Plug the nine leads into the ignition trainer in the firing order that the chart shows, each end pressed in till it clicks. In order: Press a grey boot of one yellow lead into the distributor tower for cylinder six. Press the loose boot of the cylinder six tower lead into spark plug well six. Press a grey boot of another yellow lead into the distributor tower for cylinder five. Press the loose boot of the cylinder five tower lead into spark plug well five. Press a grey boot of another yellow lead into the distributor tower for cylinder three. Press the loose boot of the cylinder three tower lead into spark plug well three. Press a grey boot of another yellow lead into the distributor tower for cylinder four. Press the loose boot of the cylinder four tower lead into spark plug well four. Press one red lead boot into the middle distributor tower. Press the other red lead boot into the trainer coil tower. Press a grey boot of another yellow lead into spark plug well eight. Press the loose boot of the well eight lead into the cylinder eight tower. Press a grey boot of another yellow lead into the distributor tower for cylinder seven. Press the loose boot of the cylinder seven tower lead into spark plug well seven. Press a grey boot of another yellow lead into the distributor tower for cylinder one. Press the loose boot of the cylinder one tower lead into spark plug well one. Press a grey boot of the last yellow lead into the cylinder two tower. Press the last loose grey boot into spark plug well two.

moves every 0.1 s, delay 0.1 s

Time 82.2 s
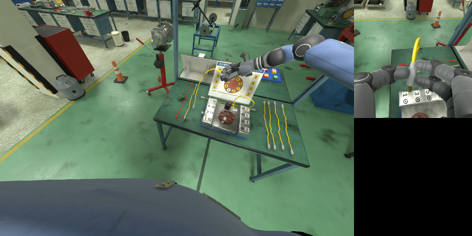C553 R572608415432562540551500586007t500483659i515512661m485513661e678558281 E520553

R500502505
hold
hold
hold
hold
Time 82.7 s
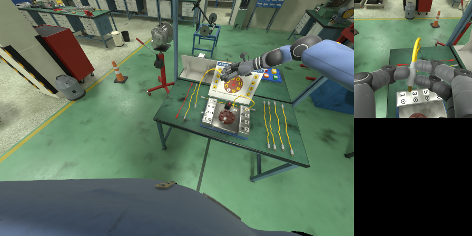C553 R572609417432562540551500586007t500483659i515512661m485513661e678558282 E520553

hold
R497499499
R496499498
R497498498
hold
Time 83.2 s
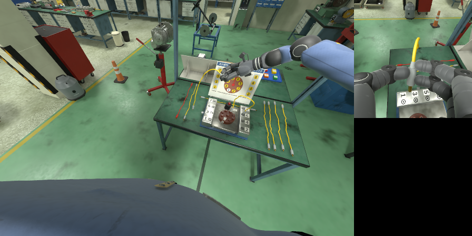C553 R572609416433562541551500586007t500483659i515512661m485513661e678558282 E520553

hold
hold
hold
hold
hold
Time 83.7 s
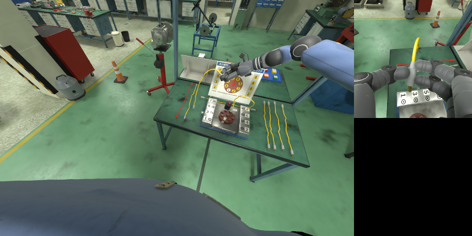C553 R572609416432562541551500586007t500483659i515512661m485513661e678558282 E520553

hold
hold
R498500500
R499509499e500502501
R499521499500501500500
